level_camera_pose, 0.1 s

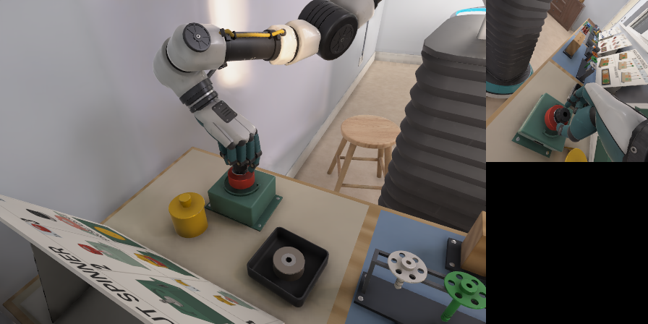R -34 367 470, -1 100 0, 85 0 -52, 23, tips 15 20 124, 15 73 126, 7 44 74, -10 40 66, -21 39 60. Base. Camera 486, -5 61 79, 100 8 0
R492592367499600500585500448023t500500500i500500500m500500500r500500500l500500500 B500500500

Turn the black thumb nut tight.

R492592367500600500585500448022t500503500i500497500
